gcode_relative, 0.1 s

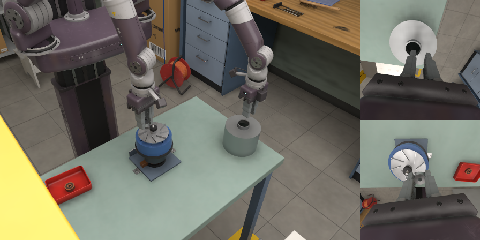R 394 -24 214, -1 -1 -100, 19 -98 1, 25. L 529 338 157, 0 0 -100, 0 100 0, 21. Base. Camera 1041 -425 886, -57 49 -66, 64 77 2

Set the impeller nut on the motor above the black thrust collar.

T1 G91 G1 X-1.2 Y9.7 Z-1.0 A0.0 B0.2 C2.0 S0.5
